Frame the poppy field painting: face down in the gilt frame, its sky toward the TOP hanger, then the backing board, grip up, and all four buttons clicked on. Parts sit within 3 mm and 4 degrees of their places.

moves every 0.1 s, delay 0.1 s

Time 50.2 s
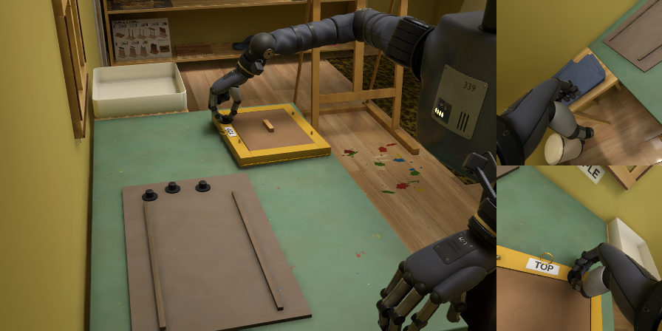C529 R485659614500600500400500499011t515532624i524561625m505558625r490543556l478542551e584603646 L555628386499600500598500518072t515497625i521410625m504409625r488409622l472407608e659592380

R500502500t502519494
R500504500t501514496i498492498m500493497
R500503500t500505499i499497499m500498499
Rt500498500i501503501m500500499
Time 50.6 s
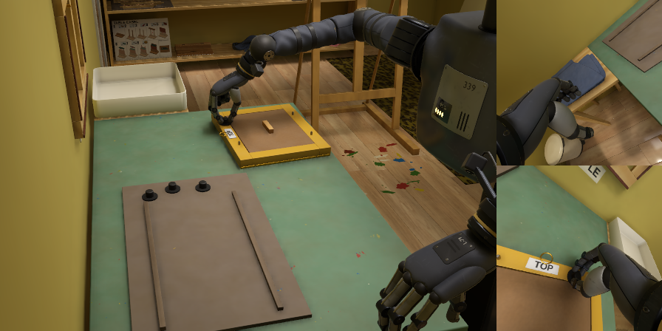C529 R485660614500600500400500499010t515533624i523558625m505558625r490543556l478542551e584603646 L555628386499600500598500518072t515497625i521410625m504409625r488409622l472407608e658592380

Rt500497500i501506501m500502500
Rt500496500i501506501m500502500
Ri500504500
Rt500500499
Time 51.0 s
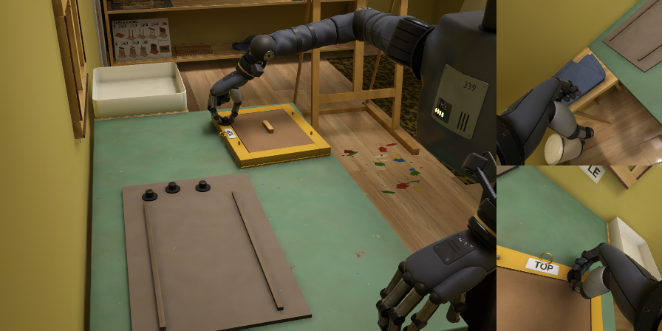C529 R485660614500600500400500499018t515529624i525564626m505561626r490543556l478542551e584603646 L555628386499600500598500518072t515497625i521410625m504409625r488409622l472407608e658592380

Rt500501500m500503500r500499502l500499502
R501499500t500499500m500504500r500499504l500499503
R501493500t500499501m501504500r500497505l501497504
R500484499r500499506l501499505
R499475492500499500500r500500504
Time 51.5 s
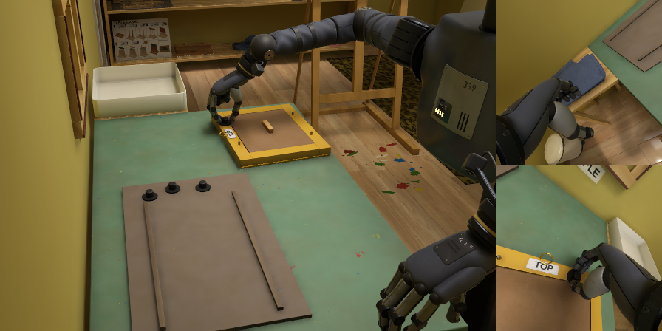C529 R486659614499600500400500499021t515529624i524565625m506565626r490541560l478540554e584603646 L555628386499600500598500518072t515497625i521410625m504409625r488409622l472407608e658592380

R498472482500496500500r500501503l500500503
R496480466500493500500r500500502
R494491454500492500500i499500500l500500502
R493498448500491499500r500499501
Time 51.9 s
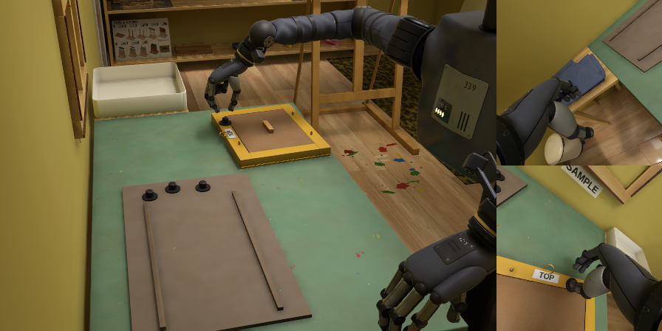C529 R485649606499600500400499494022t515528625i524565625m506566626r490541564l478539558e581601645 L555628386499600500598501518072t515497625i521410625m504409625r488409622l472407608e658592380

R494499447500490500500r500499501
R494500447500490500500
R494501447500490500500
R494502447500490500500
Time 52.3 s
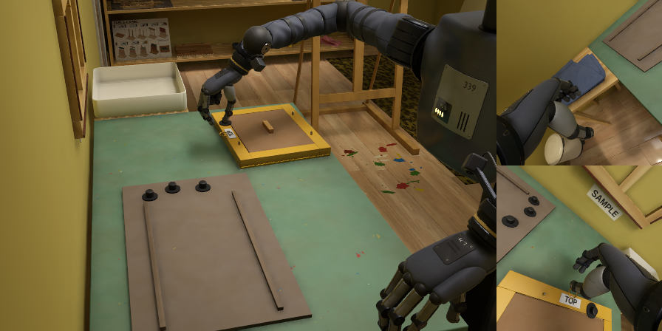C529 R482648584500600500402500480022t515528625i523565625m506566626r490540566l478539559e566595642 L555628386499600500598500518072t515497625i521410625m504409625r488409622l472407608e658592380

R494504448500490500500e463483479
R493505448500490500500e461482475
R493506448499490500500e462483472
R494507448499490500500
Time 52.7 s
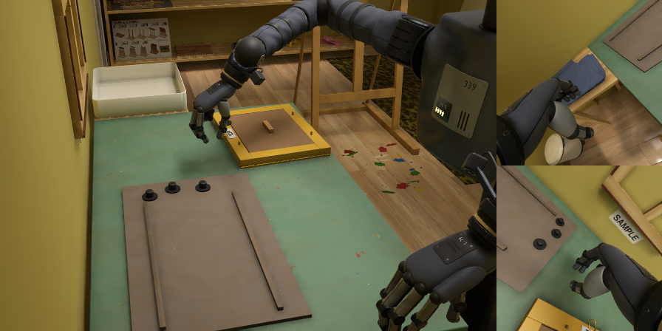C529 R478650561500600501406500465022t515528625i523565625m506566626r490540566l478539559e549588633 L555628386499600500598501518072t515497625i521410625m504409625r488409622l472407608e659592380

R494508449500491500500
R495510455500492501500
R496512463500493501500
R497514479499496500500
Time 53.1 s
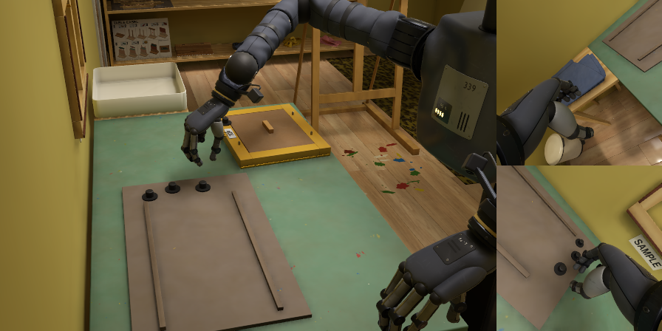C529 R476654539500600501412500453022t515528625i523565625m506566626r490540566l478539559e534584619 L555628385499600500598500518072t515497625i521410625m504409625r488409622l472407608e658592380

R499514493499498500500
R500509500
hold
hold
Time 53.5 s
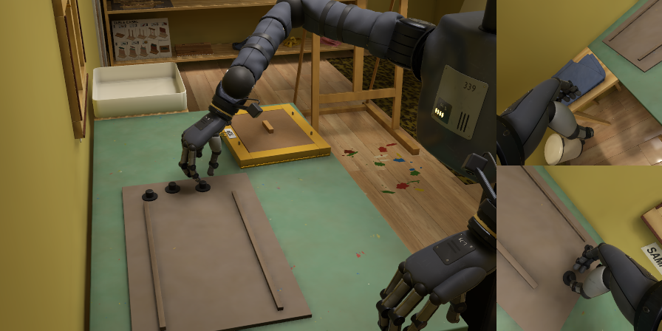C529 R475659534500600500414500449022t515528625i523565625m506566626r490540566l478539559e530585615 L555628386499600500598500518072t515497625i521410625m504409625r488409622l472407608e658592380

hold
R500506500
R499512501
R499515501
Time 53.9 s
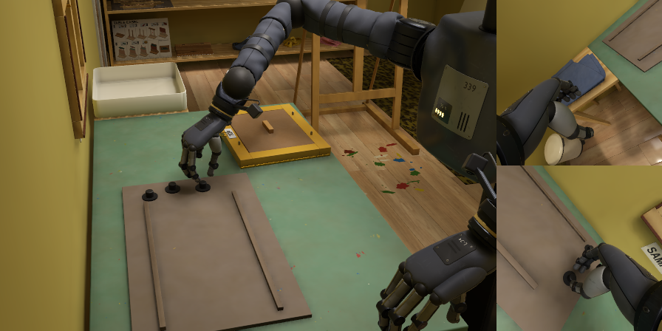C529 R475660534500600500414500449022t515528625i523565625m506566626r490540566l478539559e530586615 L555628385499600500598500518072t515497625i521410625m504409625r488409622l472407608e658592380

R500513501
R500508500
hold
hold
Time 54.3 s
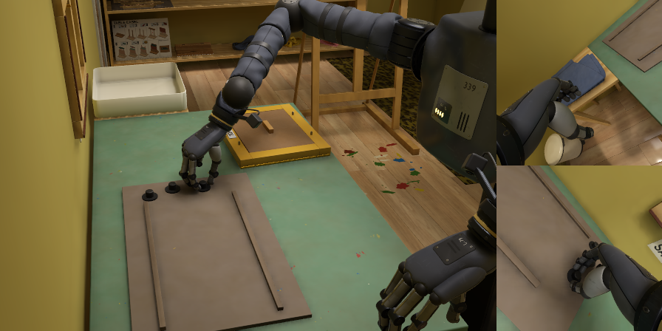C529 R475665534500600500414500449021t515528625i523565625m506565625r490540566l478539559e530588614 L555628385499600500598500518072t515497625i521410625m504409625r488409622l472407608e658592380

Rt500505500i500496500m500496500
Rt500506500i500495500m500495500
Ri500495500m500495500
Rt500500499i500499500m500495500
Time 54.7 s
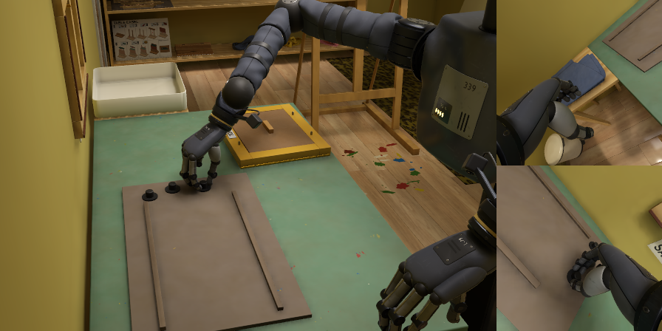C529 R475665534500600500414500449015t515531625i524562626m506561625r490540566l478539559e529588614 L555628385499600500598500518072t515497625i521410625m504409625r488409622l472407608e658592380

Rm500495500
Rt501502499i500498499m500499500
Rt501511498i500495499m500499499r500500499l500500499
Rt502517496i499492498m500497498r500500497l501500497
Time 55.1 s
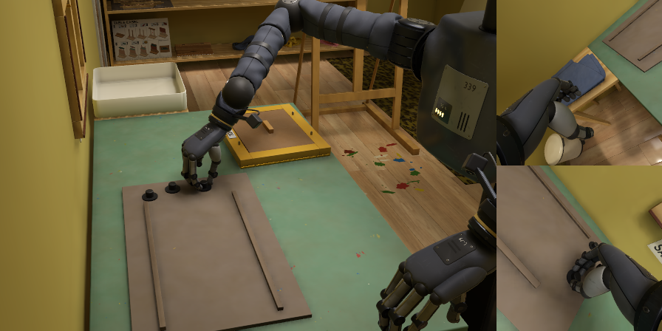C529 R475665534500600500414500449014t515530624i524561626m506558625r490540566l478539559e530588614 L555628385499600500598500518072t515497625i521410625m504409625r488409622l472407608e658592380

Rt502518495i499491497m499494497
Rt502518494i498489496m499492496r500500497
Rm499490495r500500497l501500498
Rt501518493m500490495l500500498
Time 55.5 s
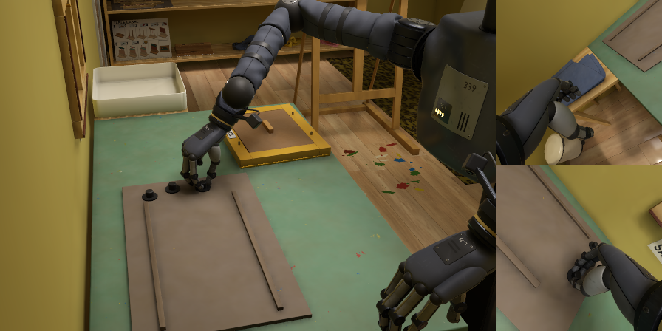C529 R475665534500600500414500449009t515535624i524558625m506559625r490540562l479540557e530588614 L555628385499600500598500518072t515497625i521410625m504409625r488409622l472407608e658592380

Rr500500497l500500498
R500499500r500500497l500500498
R500492500t501518494l500501498e500493499
R501482502
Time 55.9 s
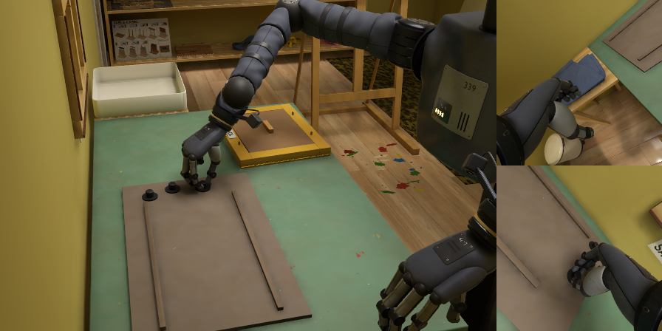C529 R475665534500600500414500449009t515535624i524558625m506559625r491540559l479540554e530588614 L555628386499600500598500518072t515497625i521410625m504409625r488409622l472407608e658592380

R505473509500501500500r500501498l500501498
R509471520500503500500
R515479535500504500500
R520490547500505500500r499502499l500501499
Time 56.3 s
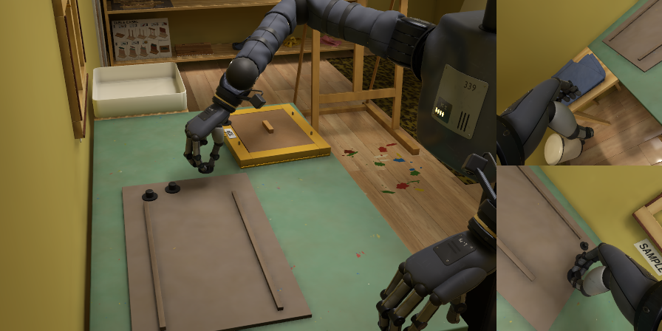C529 R477654540499600500413499451009t515535624i524558625m506559625r491540557l478541552e534584619 L555628385499600500598500518072t515497625i521410625m504409625r488409622l472407608e658592380

R522496552500505500500
R522496551500505499500
R522496550500505499500
R522497550501505500500
